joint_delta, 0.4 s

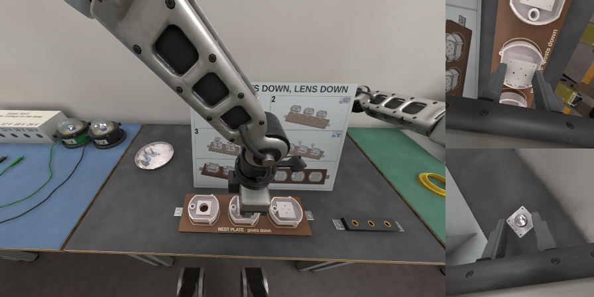R joints 83 48 -99 55 -46 59 -75, 599 -292 837, 27 59 -76, 91 -42 0, 36. L joints 136 -14 -127 113 -47 39 -3, 276 -56 867, 0 0 -100, -100 3 0, 39. Torso joints 342. Base. Head 0 46. Camera 121 0 1216, 70 0 -72, 0 -100 0

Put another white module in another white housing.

R480473502476504485491500 L472498495497460496528462
